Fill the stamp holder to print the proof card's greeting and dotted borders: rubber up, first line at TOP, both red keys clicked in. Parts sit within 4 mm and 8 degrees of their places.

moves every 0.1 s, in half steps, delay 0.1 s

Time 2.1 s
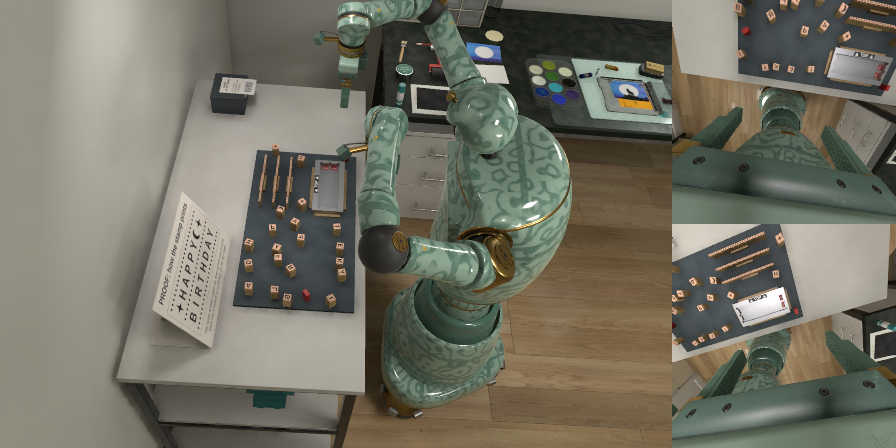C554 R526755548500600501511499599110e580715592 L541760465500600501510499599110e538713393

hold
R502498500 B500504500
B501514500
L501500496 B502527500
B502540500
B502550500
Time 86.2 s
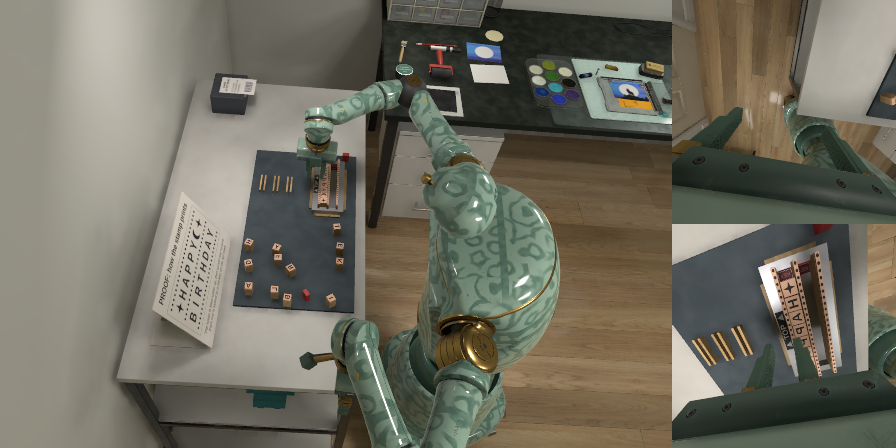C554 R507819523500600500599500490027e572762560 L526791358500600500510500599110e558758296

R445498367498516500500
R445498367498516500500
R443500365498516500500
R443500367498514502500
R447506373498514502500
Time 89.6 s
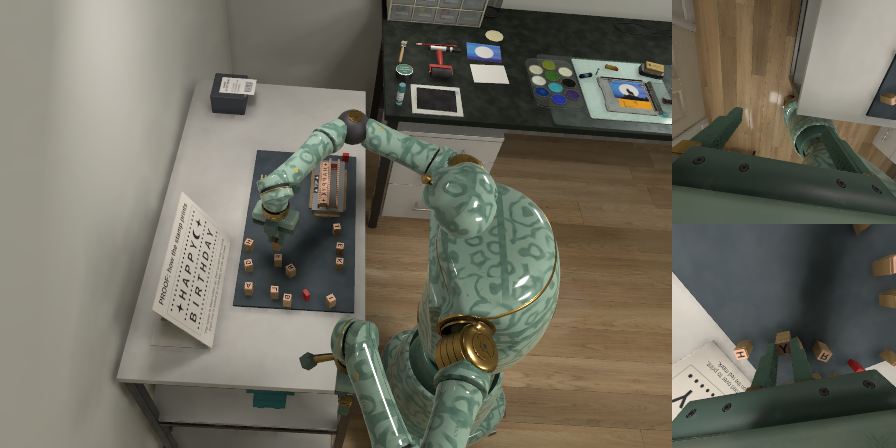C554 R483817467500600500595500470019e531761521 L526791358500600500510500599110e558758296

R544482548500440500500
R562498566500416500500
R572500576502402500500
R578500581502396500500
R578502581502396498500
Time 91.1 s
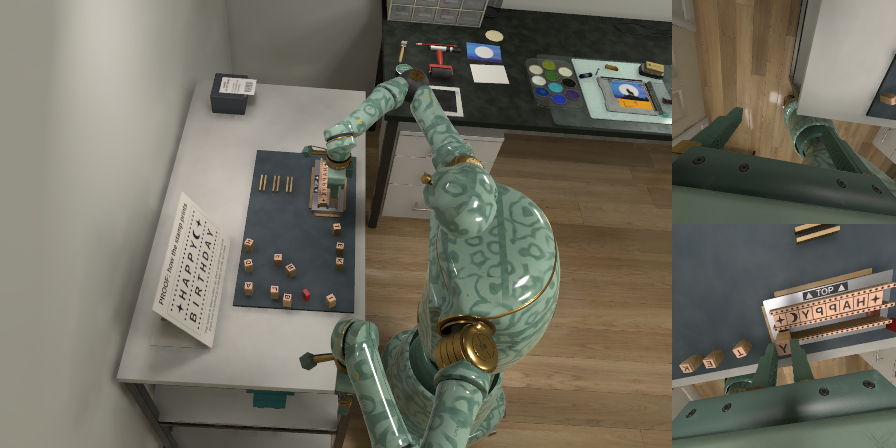C554 R522815508500600500502500600019e573756560 L526791358500600500510500599110e558758296

R500504500
R500510500
R500516500
R500522500
R500528500
R500530500
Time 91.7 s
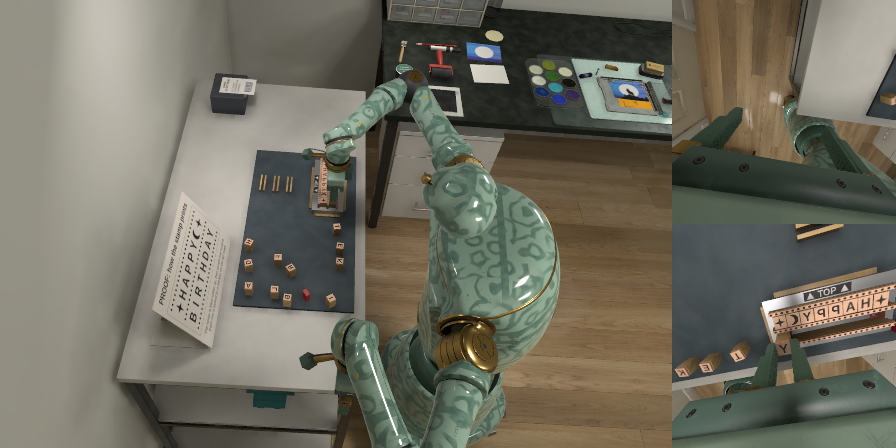C554 R522818508500600500502500600019e572757560 L526791358500600500510500599110e558758296

R500524500
R500516500
R500508500
hold
hold
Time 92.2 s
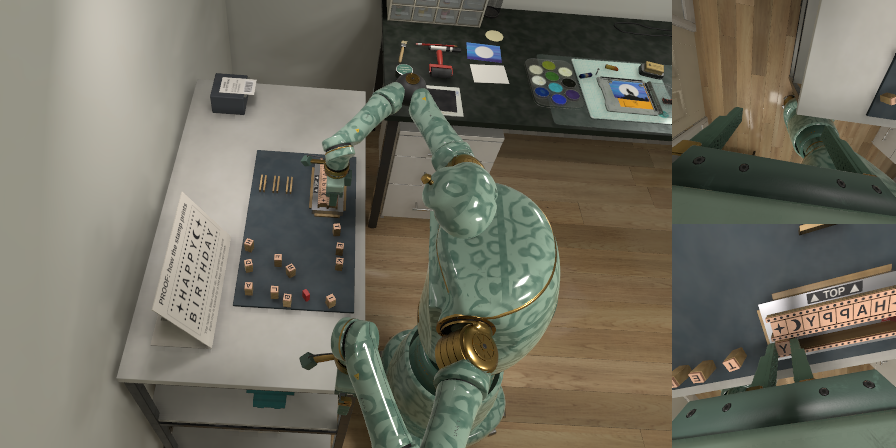C554 R522824508500600500502500600019e572760560 L526791358500600500510500599110e558758296

R500500500500500500510
R500500500500500500508
hold
hold
hold
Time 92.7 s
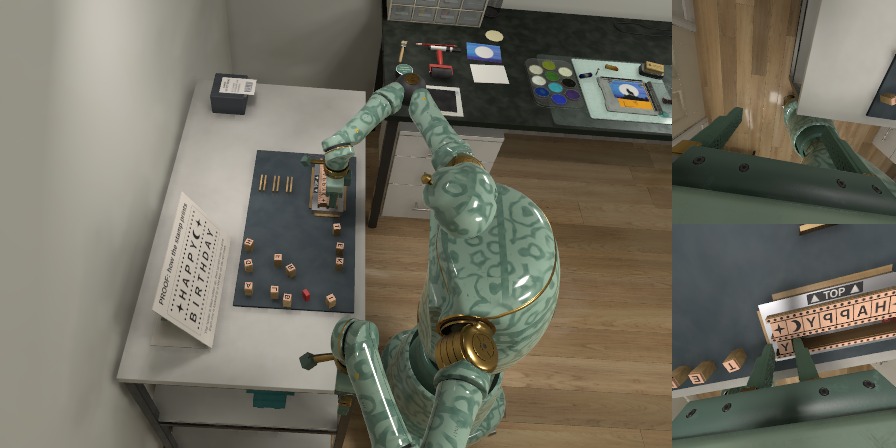C554 R522824508500600500502500600027e571760560 L526791358500600500510500599110e558758296

hold
R502484500
R499472496500506500500
R488470482500524500500
R473478463500546500500
R453488439500574500500
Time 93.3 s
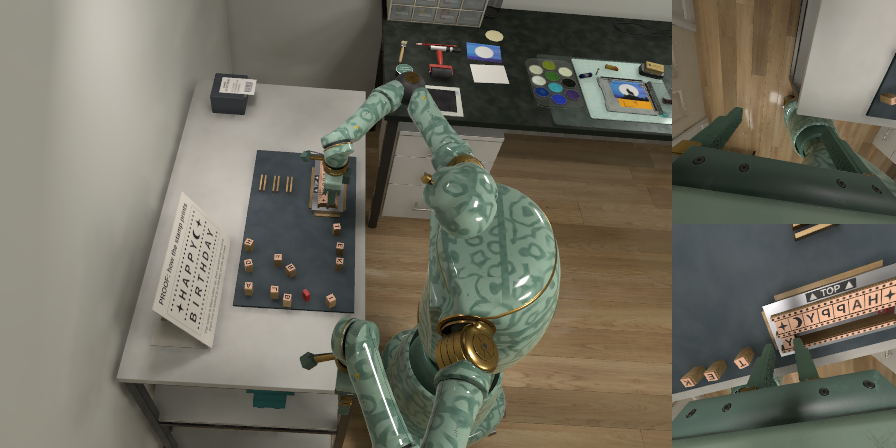C554 R520819506500600500514500599027e570758559 L526791358500600500510500599110e558758296

R439496419500598500500
R433500411498610500500
R432500407498614500500
R432498409498614500500
R432498409498612500500
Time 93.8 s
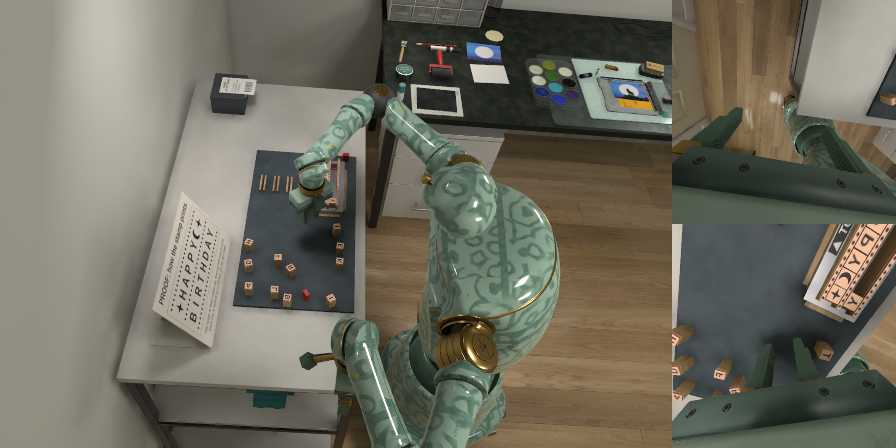C554 R504819484501600500587499549027e548758544 L526791358500600500510500599110e558758296

R432500409498612500500
R432500409500612502500
R432498409500612502500
R432498407500614502500
R430500409498614502500
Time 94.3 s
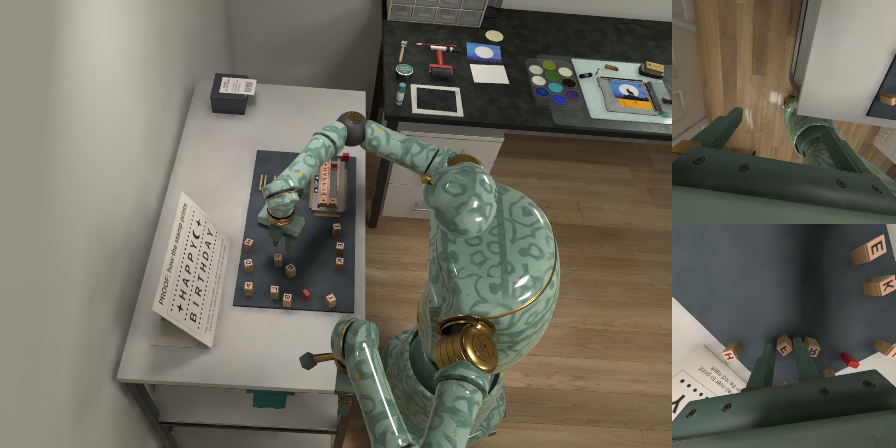C554 R486818460501600500588499452027e530762520 L526791358500600500510500599110e558758296

R430502409498614502500
R434506415500606502500
R441510419500598502500
R459514444500570502500
R475514469500542502500
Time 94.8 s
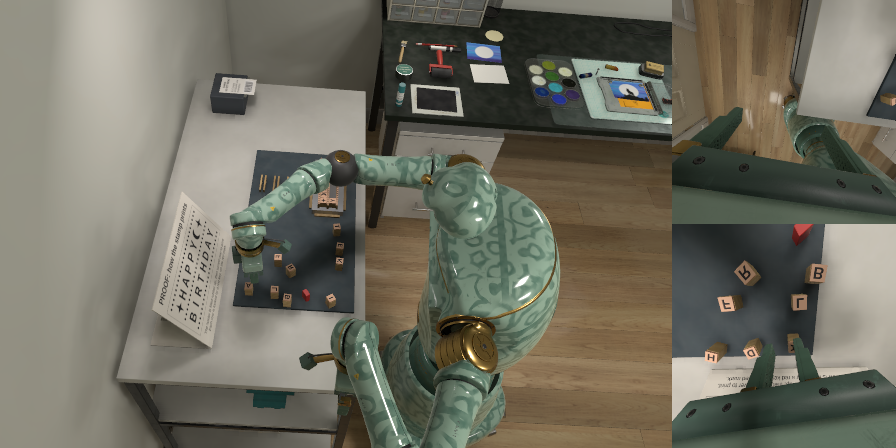C554 R469820438501600500512500401027e523766489 L526791358500600500510500599110e558758296

R490508490
hold
R498498502498500502500
hold
hold
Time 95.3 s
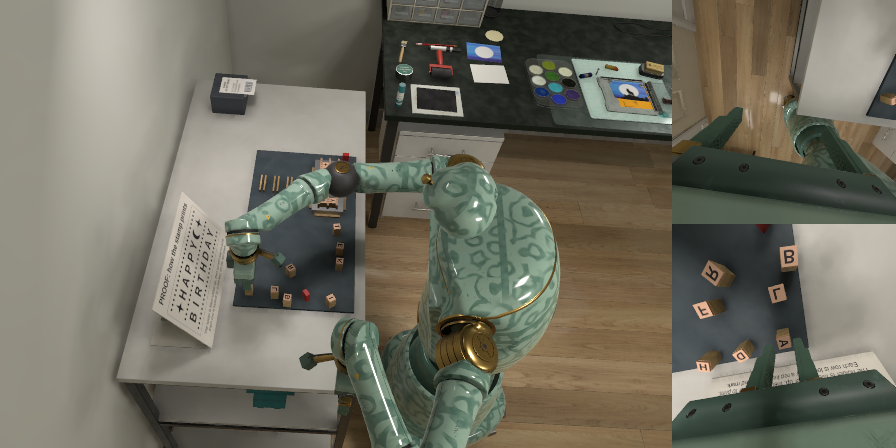C554 R467822436500600500500500400027e523767481 L526791358500600500510500599110e558758296

R500508500
R498516500
R498520500
R500518500
R502514502
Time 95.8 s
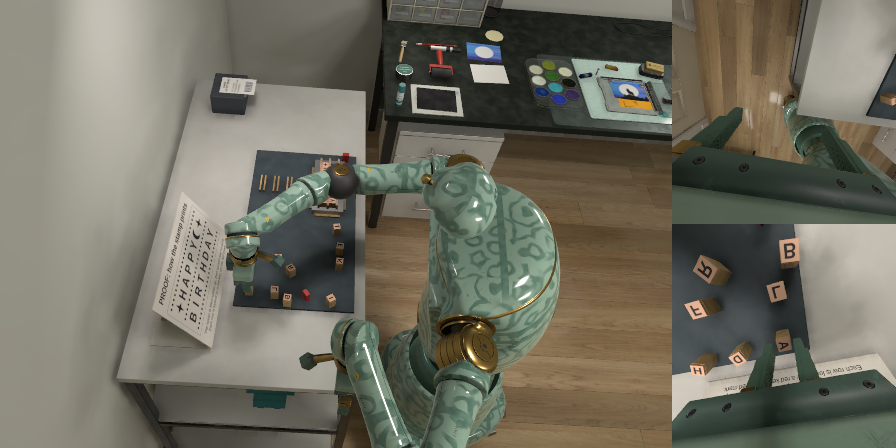C554 R466825436500600500500500400027e523769481 L526791358500600500510500599110e558758296

R500508502
R500504500
hold
hold
R500498502500500500473
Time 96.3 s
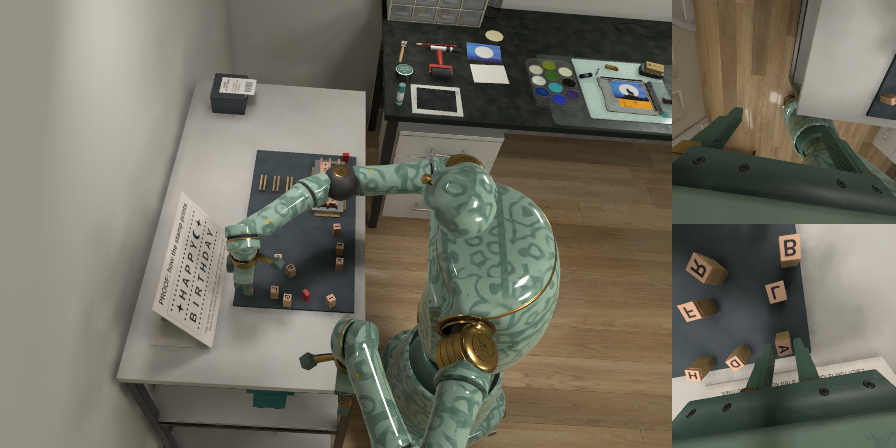C554 R466827436500600500500500400027e523771481 L526791358500600500510500599110e558758296

hold
hold
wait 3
R502476500
R502452500
R505434503
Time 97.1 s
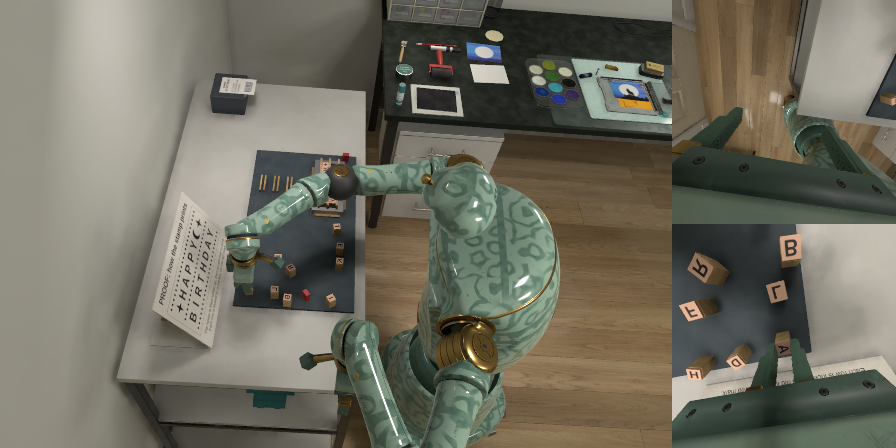C554 R466825436500600500500500400019e523770481 L526791358500600500510500599110e558758296

R510432510500506500500
R526456533500520500500
R545484562502536500500
R561498589500550498500e511518631
R573500605500560498500e523526640
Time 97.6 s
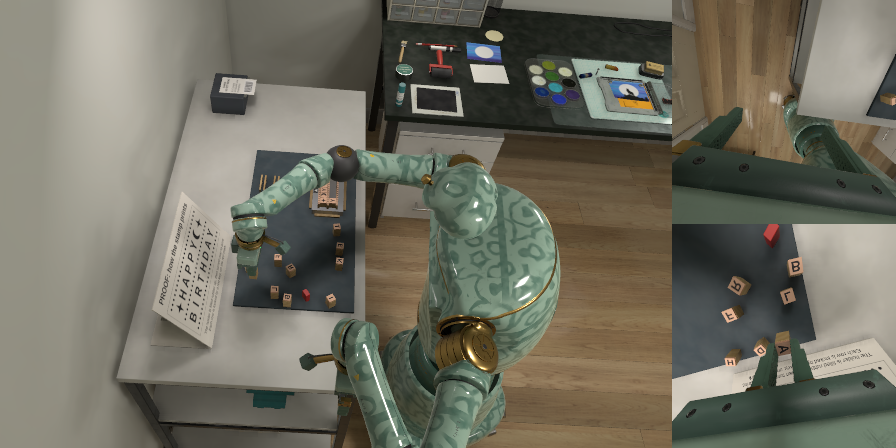C554 R471813442499600500487500401019e523763493 L526791358500600501510499599110e558758296

R578500611500564498500
R580500611501566496500
R580502609501564496500
R580502609501564496500
R580502609501564496500
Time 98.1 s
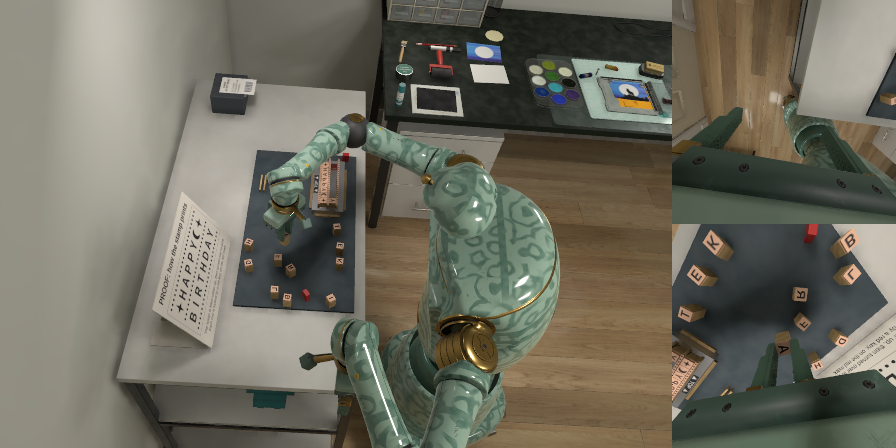C554 R491813470499600500436499424019e534769528 L526791358500600501510499599110e558758296

R578500610502564498500
R578502610500564498500
R578502610500564498500
R577506606502562498500
R569508595502556498500
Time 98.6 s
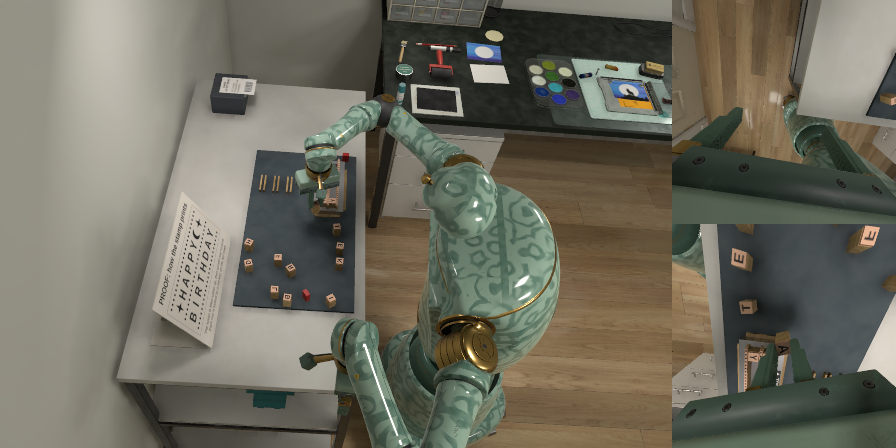C554 R511813498499600499404499471019e557773553 L526791358500600501510499599110e558758296

R548510567500540498500
R529508539500524498500
R514506515502510498500
R505502505
hold
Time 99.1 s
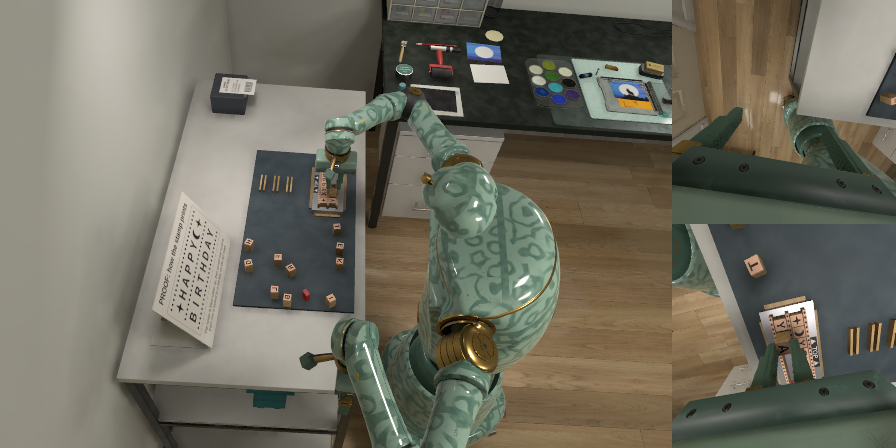C554 R522815514500600500400500502019e574774561 L526791358500600500510499599110e558758296

hold
R500504500
R500510500
R500516500
R500520500
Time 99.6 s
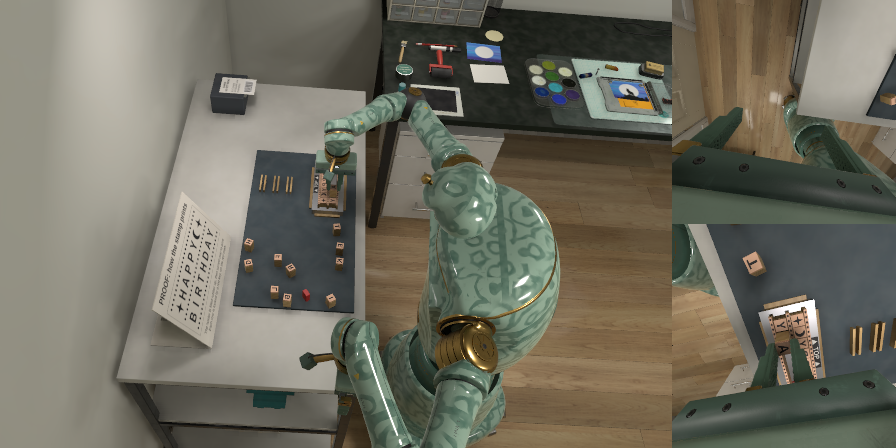C554 R522817514500600500400500502019e574774561 L526791358500600500510500599110e558758296

R500526500
R502530498
R500524498
R500516498
hold
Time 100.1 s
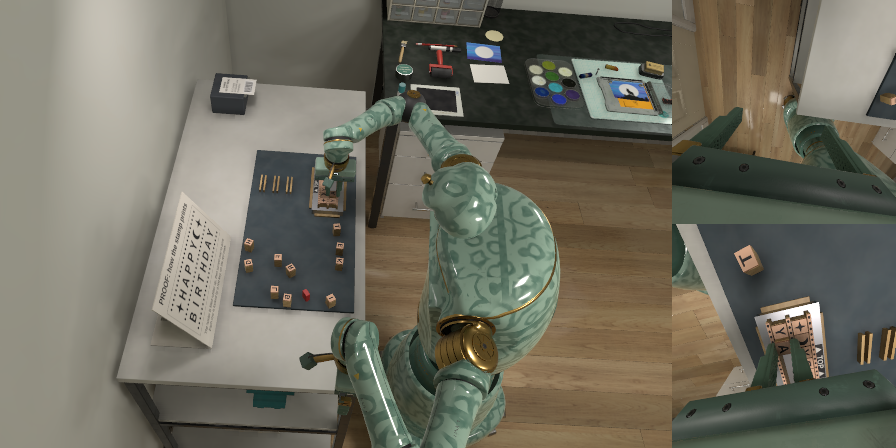C554 R522823513500600500400500502019e575777561 L526791358500600500510500599110e558758296

R500502500
hold
hold
R500500500500502500510
R500500500500502500508
hold
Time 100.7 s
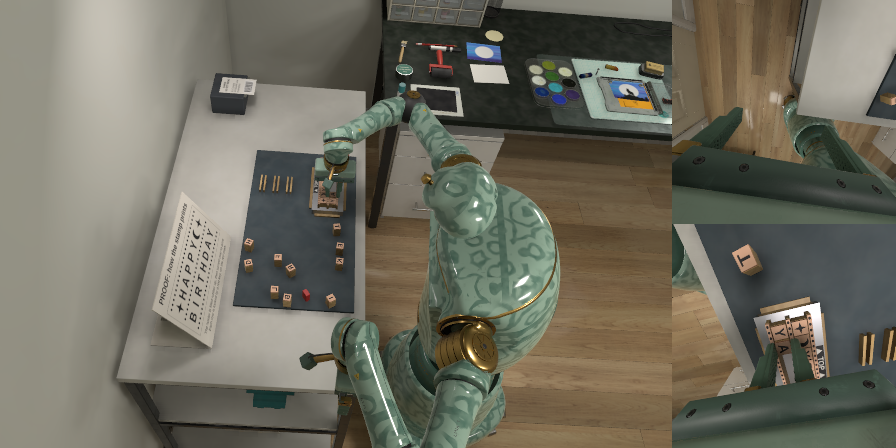C554 R522824513500600500400500503028e575777561 L526791358500600500510500599110e558758296

hold
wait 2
R502486500
R499472496500498500500
R481470480500496500500
R460478458500494500500
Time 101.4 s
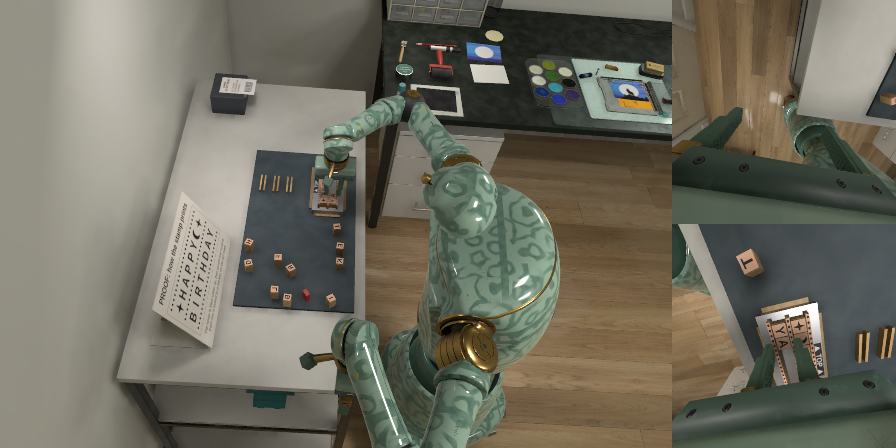C554 R521820513500600500400500502027e574776561 L526791358500600500510500599110e558758296

R435490431500490500500
R416496410500486500500
R405498398500484502500
R405498396500484502500
R405498396498484502500
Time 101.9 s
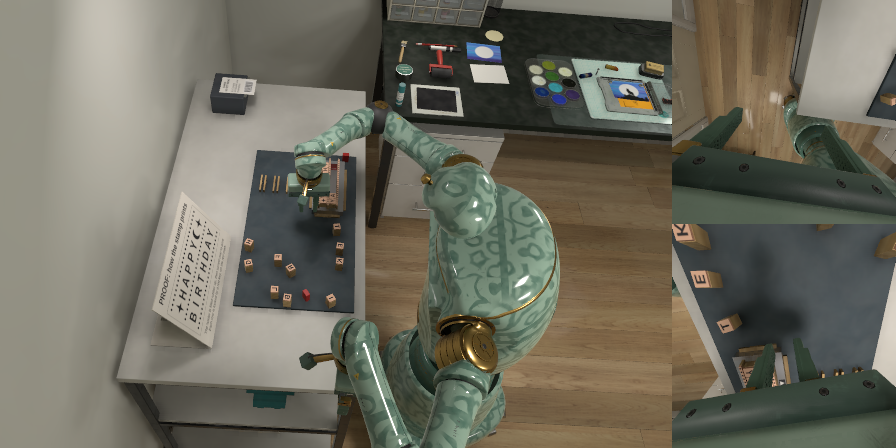C554 R501819492501600500400501491027e551776548 L526791358500600500510500599110e558758296

R403498397498484502500
R403498397498484502500
R403500397498484502500
R408506402498484502500
R416512410499486504500
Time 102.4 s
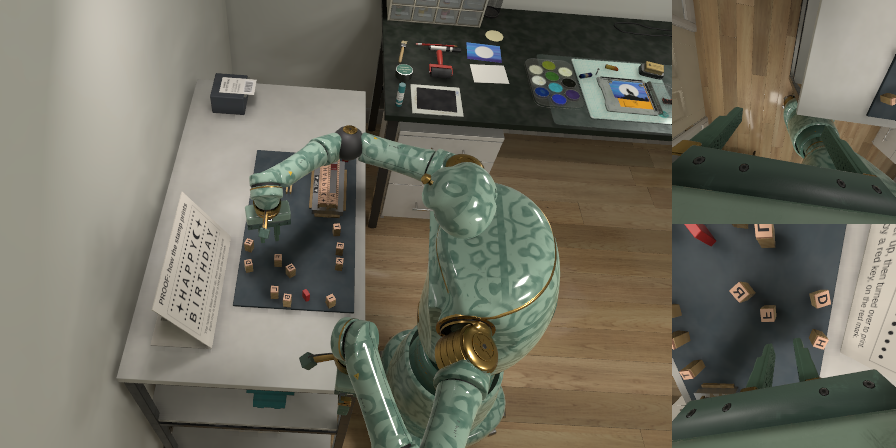C554 R476819465501600500403501477027e529773518 L526791358500600500510500599110e558758296

R440516436501490504500
R465514465
R485508487498498502500
hold
hold
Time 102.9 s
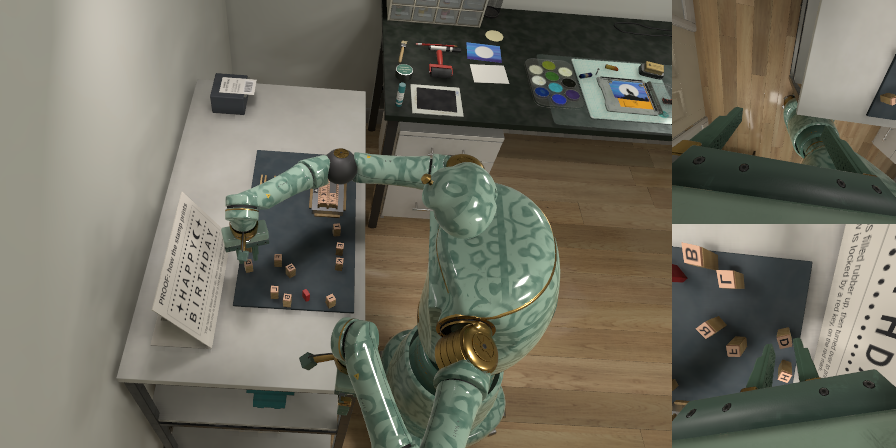C554 R465822453501600500404501471027e523772496 L526791358500600500510500599110e558758296

R500498500500500502500
R500500500
R500508502
R500516502500498500500
R500520502
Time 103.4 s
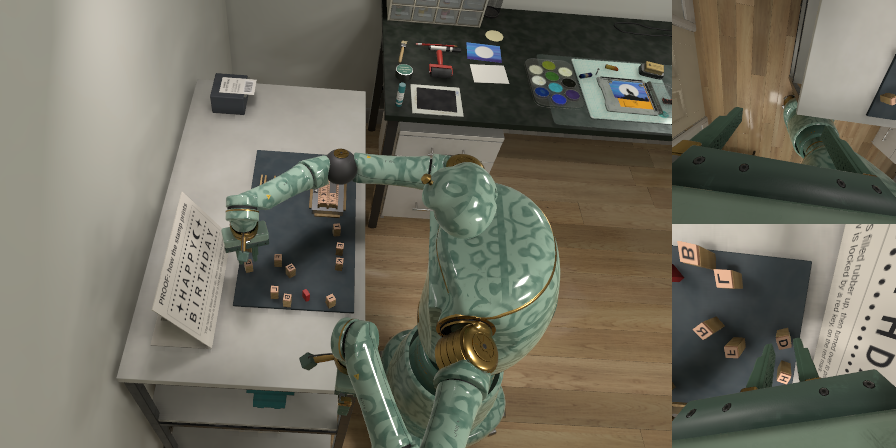C554 R465823454500600500404500470027e523772496 L526791358500600500510500599110e558758296

R502518500
R502514500
R500508500
hold
hold
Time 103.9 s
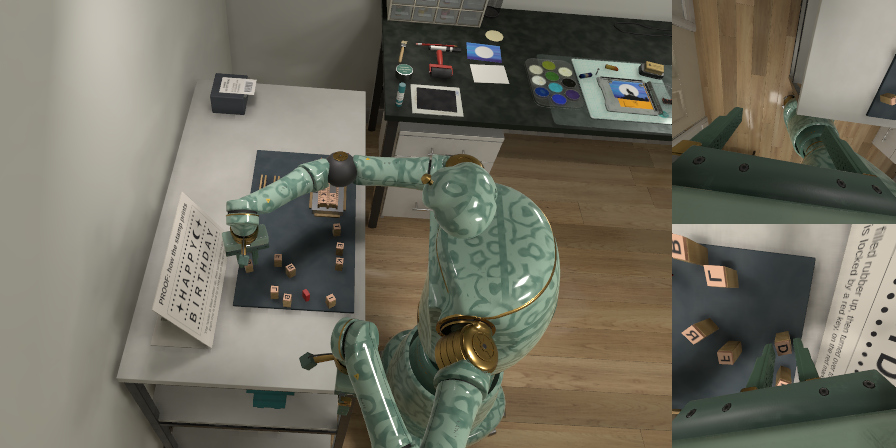C554 R465827454500600500405500470027e523775496 L526791358500600500510500599110e558758296

R502498500500500500473
hold
hold
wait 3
R500476500
R502452502500498500500
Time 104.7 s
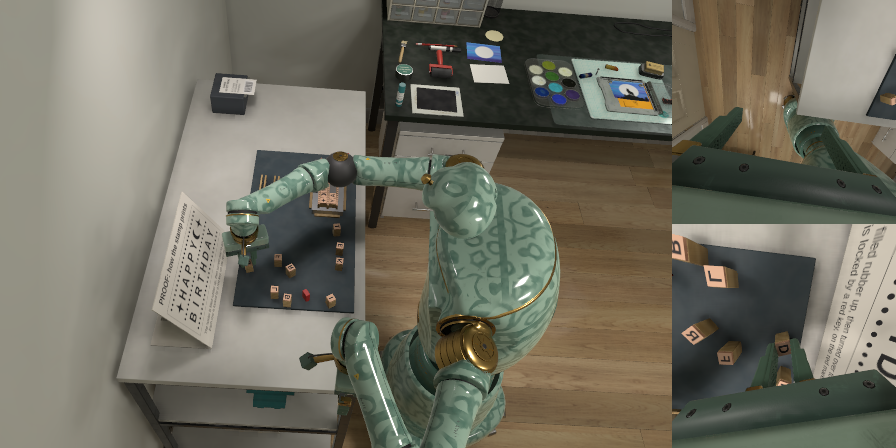C554 R465827454500600500405500470019e523775496 L526791358500600500510500599110e558758296

R505436503500496502500
R510436508500490500500
R527456529500464500500
R546482551500436500500
R564498574500412500500e529502610
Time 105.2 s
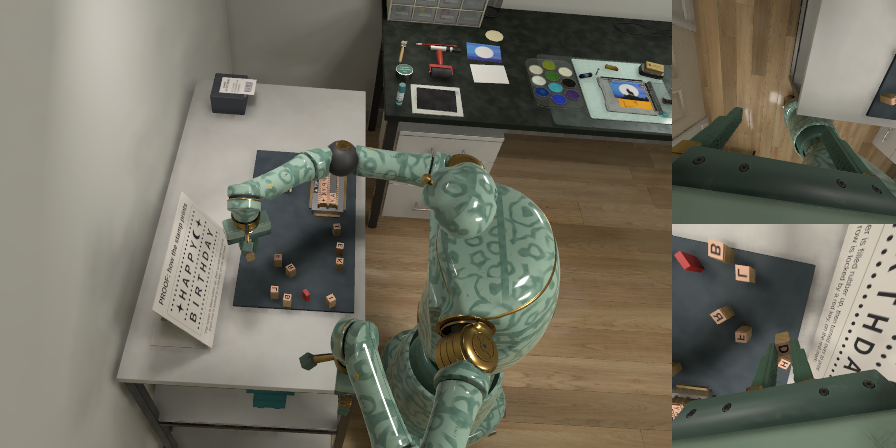C554 R467814456499600500409500458019e524767501 L526791358500600501510499599110e558758296

R575500588500396500500e541500618
R580500591500390498500
R582498592502386498500
R584500592502386498500
R582500592502386500500
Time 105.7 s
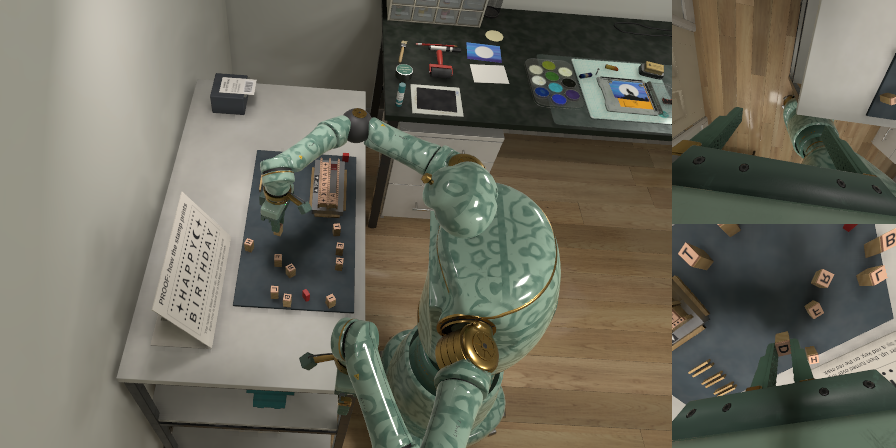C554 R486813477499600500477500403019e535765530 L526791358500600501510499599110e558758296

R582500590502388500500
R582500590502388500500
R582500592502386498500
R582502590502388498500
R577504587502392498500
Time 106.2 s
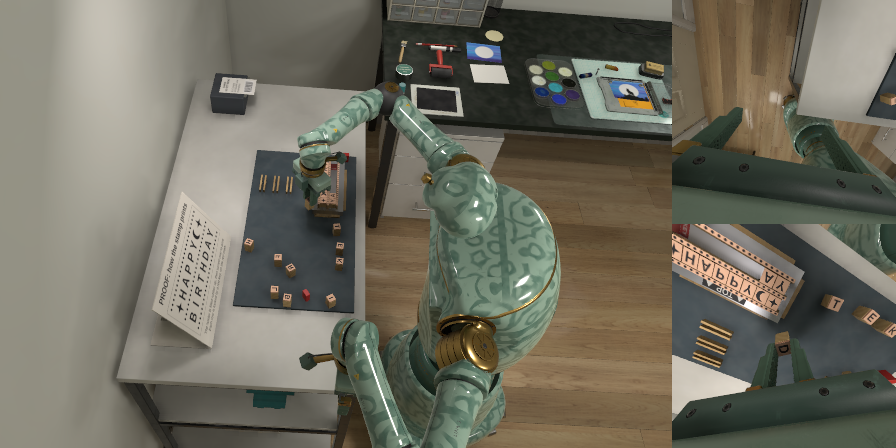C554 R507813501499600500571501430019e558761553 L526791358500600501510499599110e558758296

R571506580502402498500
R552508556500428498500
R529508530500460500500
R513506513502482500500
hold
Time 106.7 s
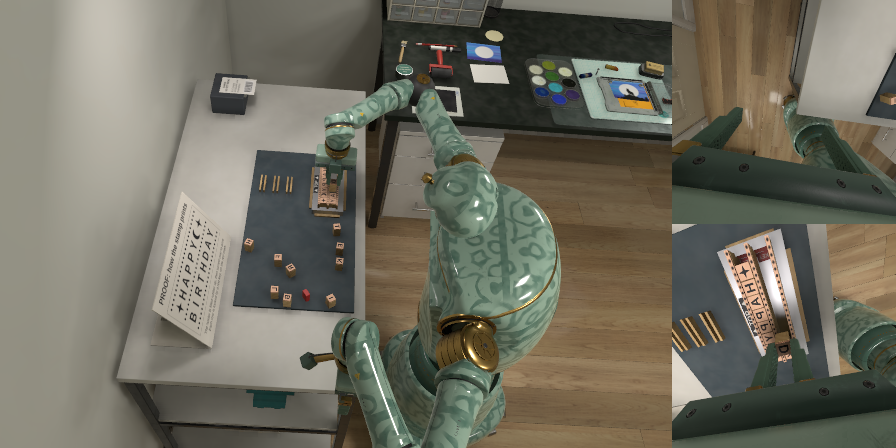C554 R522815518499600500600500495019e579762563 L526791358500600501510499599110e558758296

hold
hold
R498504500
R498508500
R498514500
R500520500
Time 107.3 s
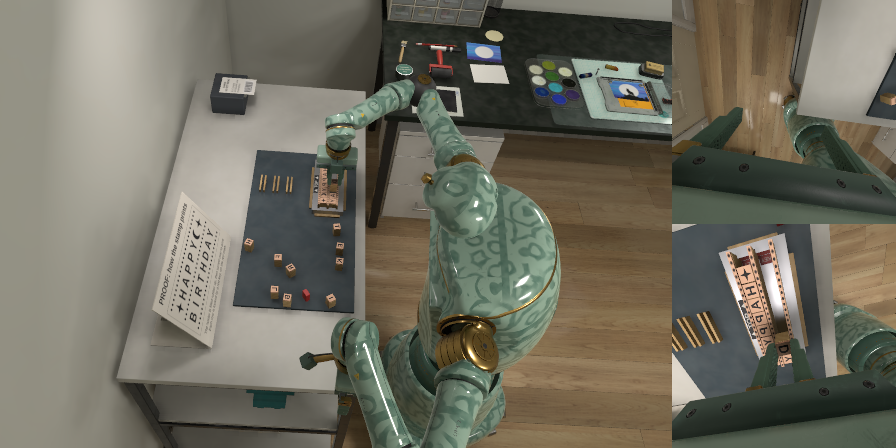C554 R522816519500600500600500498019e579763563 L526791358500600500510500599110e558758296

R500526498
R500530498
R500526498
R500518498
hold
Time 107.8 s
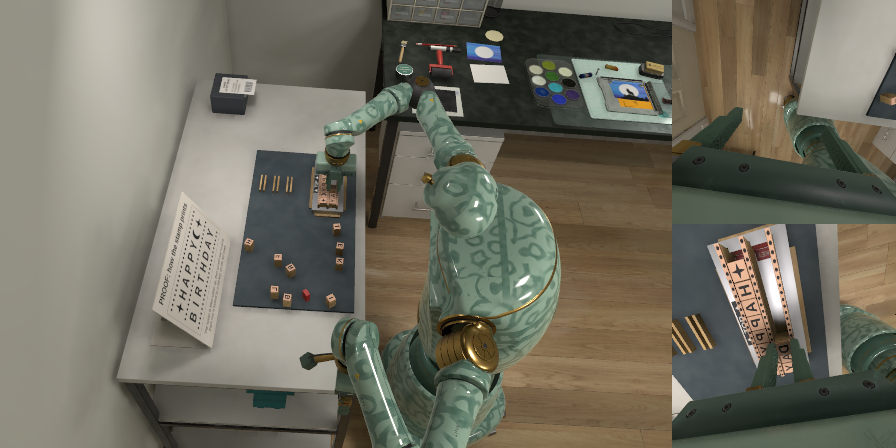C554 R522823518500600500600500498019e579765563 L526791358500600500510500599110e558758296

hold
R498500500
hold
R498500500500500500510
R498500500500500500508
hold
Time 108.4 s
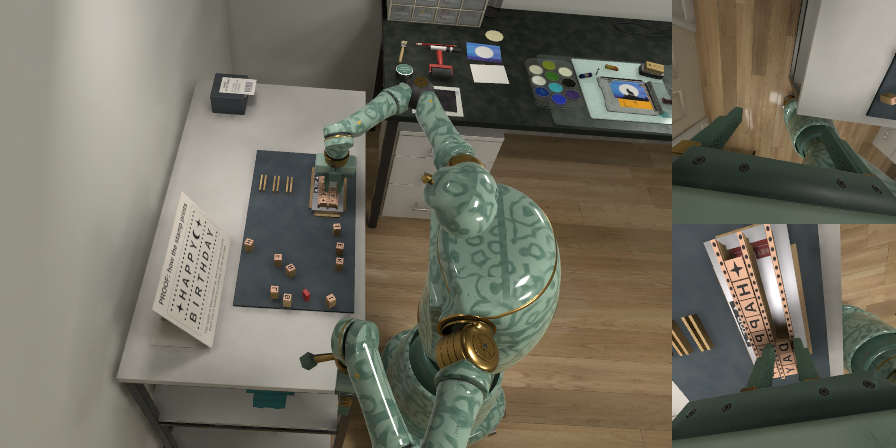C554 R522824518500600500600500498028e579765563 L526791358500600500510500599110e558758296

hold
R502498500
hold
hold
R502486500
R497474497
